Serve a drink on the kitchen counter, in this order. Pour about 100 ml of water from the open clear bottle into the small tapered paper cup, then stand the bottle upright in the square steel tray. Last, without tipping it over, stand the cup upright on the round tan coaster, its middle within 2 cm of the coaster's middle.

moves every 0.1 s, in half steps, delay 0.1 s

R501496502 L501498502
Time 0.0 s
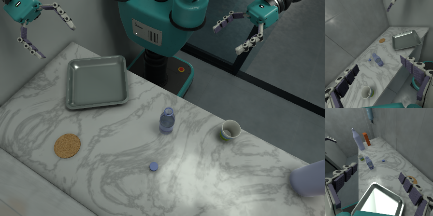C563 R427622363570541441428541444116e437544471 L554624375423546457462521590116e536537453

R508504499498498501500 L508504497502498499500
R522514496497496503500 L517512488505496496500
R545530489496492508500 L535528473511492490500
R567544481493488511500 L552544456516490486500
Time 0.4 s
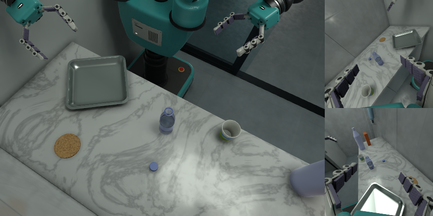C563 R430624362570542442429539442116e437544470 L556626373424549456461520590116e538537452

R586558474492486513500 L569560444521486482500
R602568471491484516500 L581570434525484481500
R610574468491482518500 L587576427526482478500
R612578469490480519500 L589578427527480476500
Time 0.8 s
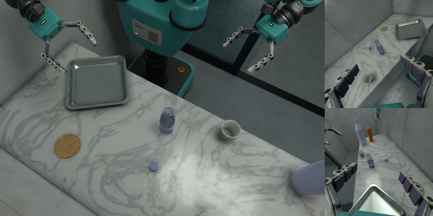C563 R446636357571545446431530434116e438547463 L569637362434562458455512589116e548539442

R612578469490480519500 L589578427527480476500
R610578470489480517500 L587576427529480475500
R610576468489482517500 L584572430527482476500
R610576468490482519500 L577566437524482477500
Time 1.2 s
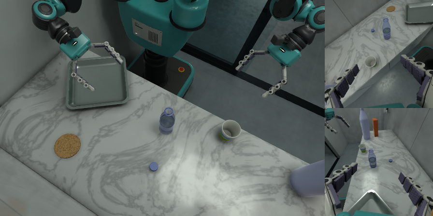C563 R466650351573549452437518424116e442552451 L584651349447577464447503585116e558544431

R611578467490482519500 L565554450519486481500
R612578469490480519500 L550540461514488486500
R606574471491480516500 L532524476509492490500
R596568473491482516500
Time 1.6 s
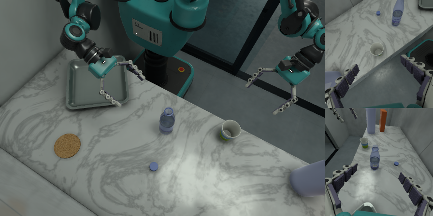C563 R485664345572554457445507417116e448559440 L593660341457584468441500581116e564548423

R579554477492486513500
R560540483493490511500
R539524491
hold
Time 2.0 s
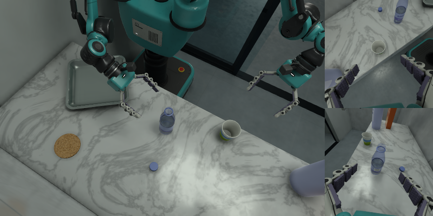C563 R496672341571557459451500413116e454565434 L594660341458585469440500580116e564548423

hold
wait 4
R499494504 L499494504
R499492504 L499492504
hold
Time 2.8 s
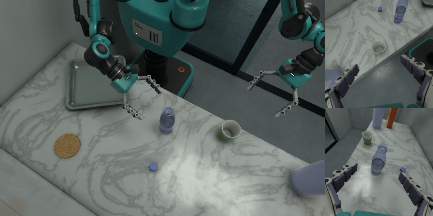C563 R497672341571557460451500413116e454565434 L594660341458585468440500580116e564548423

hold
hold
R509512497
R521528488500498500490
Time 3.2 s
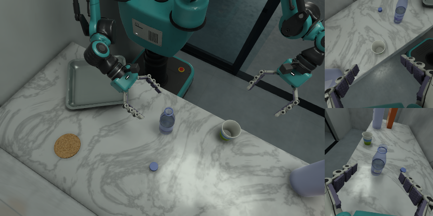C563 R498672341571557460451500413116e454565433 L594660341458585468440500580116e563548423

R541552477
R556566467500500500478
R564572465
R565566467500500500492
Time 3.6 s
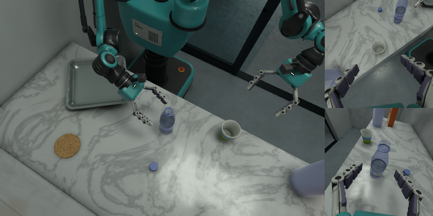C563 R506683336572557460451500413093e459574426 L594660341458585468440500580116e563548423

R552550473
R540534480
R522516490
R509506497
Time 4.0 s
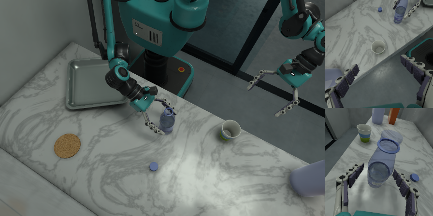C563 R514691331572557460451500413088e463582421 L594660341458585468440500580116e563548423

hold
R501496502500500500464
hold
hold
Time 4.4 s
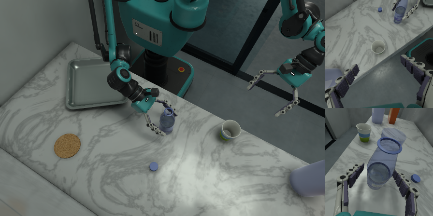C563 R514691331572557460451500413080e463582421 L594660341458585468440500580116e563548423

hold
hold
hold
R499494503
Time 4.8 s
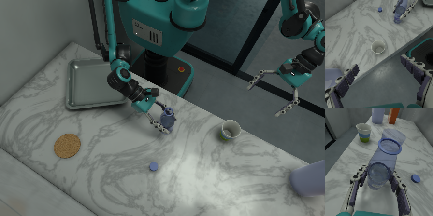C563 R514691331572557460451500413054e463582421 L594660341458585468440500580116e563548423

R499482503
R499466503
R499446503
R499432503
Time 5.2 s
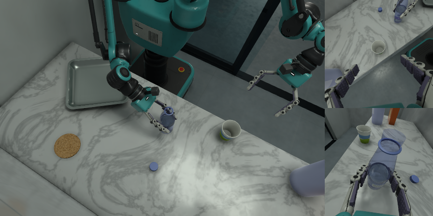C563 R514687331572557460451501413054e463579423 L594660341458585468440500580116e563548423

R499432503
R501444502
R501464502
hold
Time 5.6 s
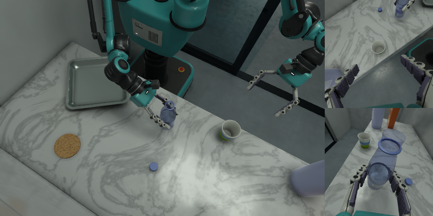C563 R514678331572558460451501413054e463573427 L594660341458585468440500580116e563548423

R499492503
hold
hold
R504496499495500504500
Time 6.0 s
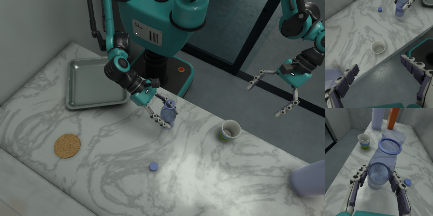C563 R514677331572557460451501413054e463572428 L594660341458585468440500580116e563548423

R511498494493498509500
R521498488489498517500
R528500482485496522500
R534502475481494530500
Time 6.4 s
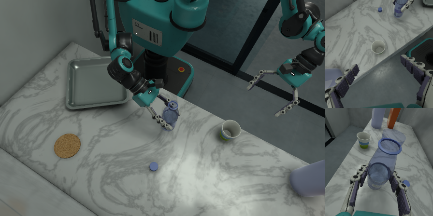C563 R517678329568561458453492412054e465572428 L594660341458585468440500580116e563548423

R540504469478494533500
R544504468477494536500
R546504467475494536500
R546502467475492538500
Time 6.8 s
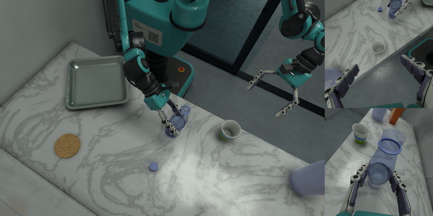C563 R524679323556567452460471413054e472572429 L594660341458585468440500580116e563548423

R546502467475492538500
R545502465475492538500
R545504465475494536500
R546504467475494536500
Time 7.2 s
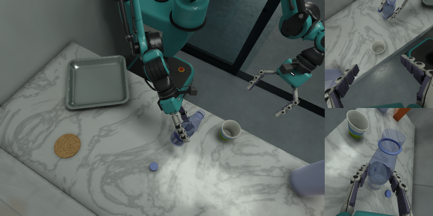C563 R532681317543571445473452417054e479574429 L594660341458585468440500580116e563548423

R546502467475494536500
R546502467473492539500
R546502467475492538500
R546506469475492538500
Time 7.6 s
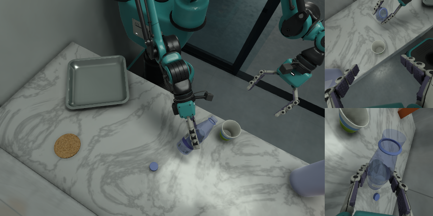C563 R540682311530571436489436424054e487579429 L594660341458585468440500580116e563548423

R548508473475494536500
R547512477475492536500
R547514482475492536500
R541518490478494533500
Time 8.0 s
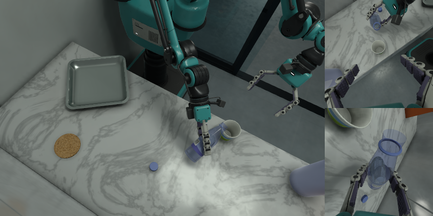C563 R548685306518566427508425434054e495587428 L594660341458585468440500580116e563548423

R536518500480494528500
R525516506485496522500
R515512507488498515500
R507506508493498509500
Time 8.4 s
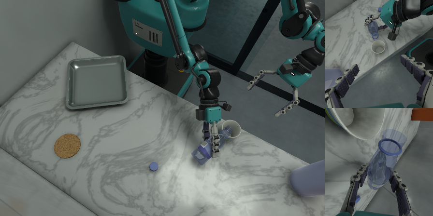C563 R553688306511561421521421442054e501593428 L594660341458585468440500580116e563548423

R502500506
hold
hold
hold
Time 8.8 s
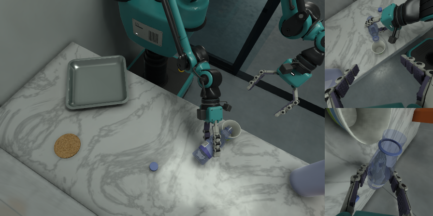C563 R554689306510559420522420444054e501594428 L594660341458585468440500580116e563548423

hold
hold
hold
hold
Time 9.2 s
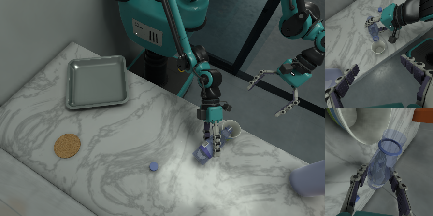C563 R554689306510560420522421444054e501594428 L594660341458585468440500580116e563548423

hold
hold
R499494503499500503500
R497492499494500508500
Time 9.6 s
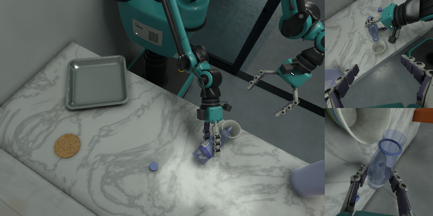C563 R554689306510560420523421444054e501594428 L594660341458585468440500580116e563548423

R497490497488502515500
R497486497485502518500
R497484499483500519500
R498482501487500517500
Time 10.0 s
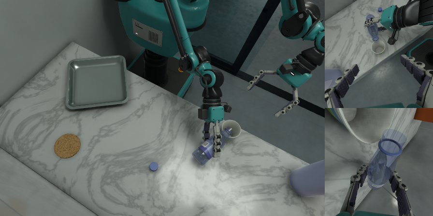C563 R553688305504554416530419449054e503595429 L594660341458585468440500580116e563548423

R499482503488500513500
R499484503491500510500
R499486503492500507500
hold
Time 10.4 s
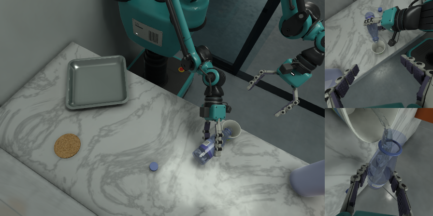C563 R553686305501549413535418454054e504596430 L594660341458585468440500580116e563548423

R499490503497500503500
hold
R501492502499500503500
hold
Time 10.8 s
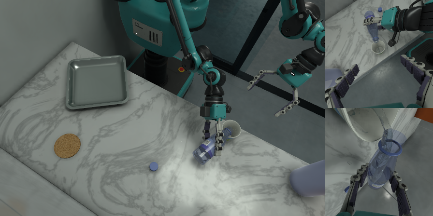C563 R553685305500548413536418455054e505596430 L594660341458585468440500580116e563548423

R501492502499500503500
hold
R499492504496500501500
hold
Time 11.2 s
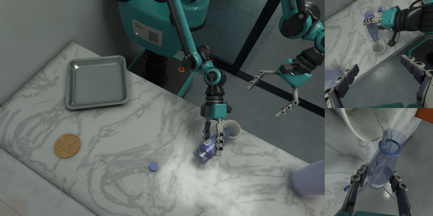C563 R553684305500548412537419456054e505596430 L594660341458585468440500580116e563548423

R499492504497500503500
hold
R499492503
R499492503498500501500
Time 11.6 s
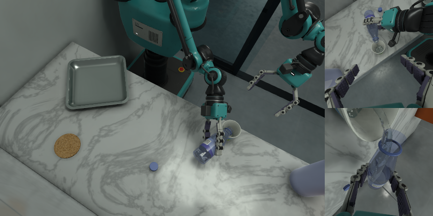C563 R553684305499547412539419457054e505596430 L594660341458585468440500580116e563548423

R499492503498500501500
R499492503497500503500
hold
hold
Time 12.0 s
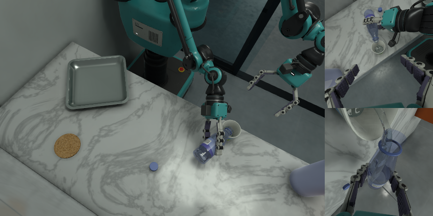C563 R553683305498546411540419458054e505596430 L594660341458585468440500580116e563548423

R499494503499500503500
R499492503497500503500
hold
R501492502
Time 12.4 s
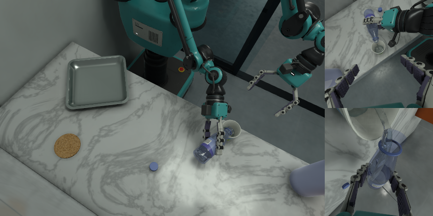C563 R553683305498545411541419458054e506596430 L594660341458585468440500580116e563548423

R501492502498500501500
R499492503497500503500
R499492503
hold
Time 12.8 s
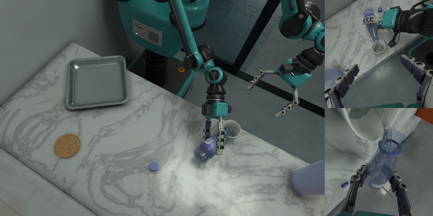C563 R553682305497543410542419460054e506596430 L594660341458585468440500580116e563548423

R499492503498500501500
R499492503496500501500
R499492504497500503500
hold
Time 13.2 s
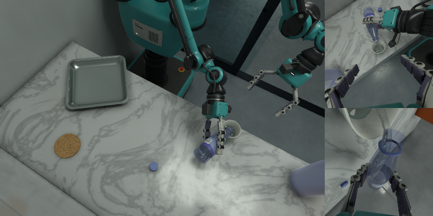C563 R553682305497542409543419461054e506596430 L594660341458585468440500580116e563548423

hold
R499502503504500494500
R498512501512500485500
R498524501519500476500
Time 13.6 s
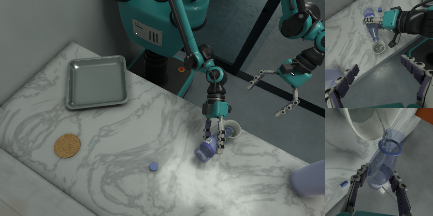C563 R553683305498544410541419459054e506596430 L594660341458585468440500580116e563548423

R499530503525500470500
R501530504530500466500
R504524505530500466500
R504514505521500476500
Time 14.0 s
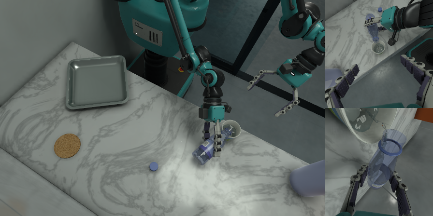C563 R553689305507558419526420446054e502595428 L594660341458585468440500580116e563548423

hold
hold
R499496503
hold
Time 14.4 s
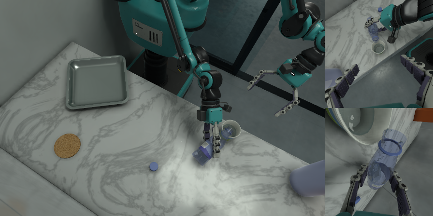C563 R554690306510561421521421442054e501594428 L594660341458585468440500580116e563548423

hold
hold
hold
hold
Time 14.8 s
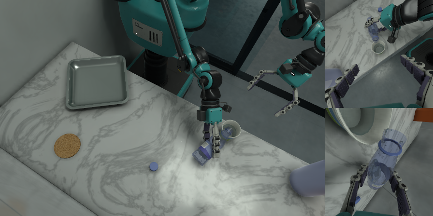C563 R553690306510561421521421442054e501594428 L594660341458585468440500580116e563548423

hold
hold
hold
hold
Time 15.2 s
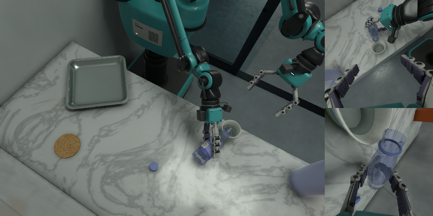C563 R553690306510561421522421442054e501594428 L594660341458585468440500580116e563548423

hold
hold
hold
hold
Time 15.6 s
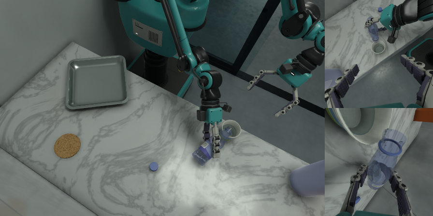C563 R553690306510561421522421442054e501594428 L594660341458585468440500580116e563548423

hold
hold
hold
hold
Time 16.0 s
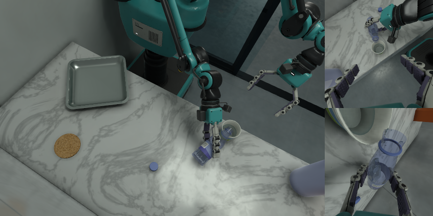C563 R553690306510561421522421442054e501594428 L594660341458585468440500580116e563548423

hold
hold
hold
R496482499503500497500
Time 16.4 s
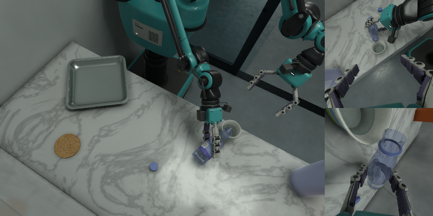C563 R553690306510561421522421442054e501594428 L594660341458585468440500580116e563548423

R488464496506500494500
R476442493511498488500
R463426498515498482500
R445426511521496476500
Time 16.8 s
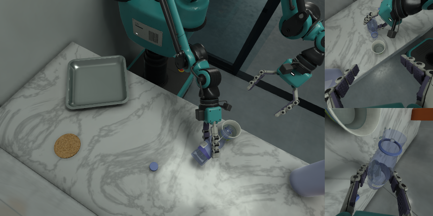C563 R551683305514565425517424438054e497588429 L594660341458585468440500580116e563548423

R425432526526496472500
R415454542529496469500
R415474553531496468500
R419490560533496467500
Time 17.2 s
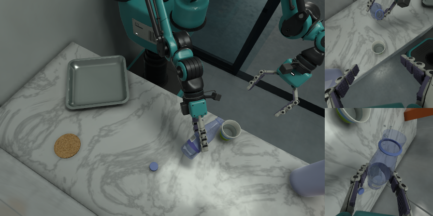C563 R537674310528572437506433426054e485575431 L594660341458585468440500580116e563548423

R422496561533496467500
R423496559532496465500
R425498558532496465500
R425498558533496467500
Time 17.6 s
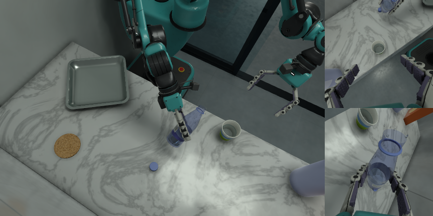C563 R524674320544576451496448415054e474569433 L594660341458585468440500580116e563548423

R427498557533496467500
R425498558533496467500
R424498561532494465500
R420498562532494465500
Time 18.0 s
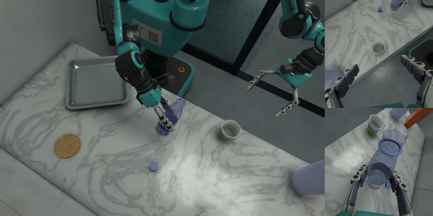C563 R514674328557574465490464407054e467567432 L594660341458585468440500580116e563548423

R417498565533494467500
R410498570533496467500
R403500574533496467500
R394500578530496470500
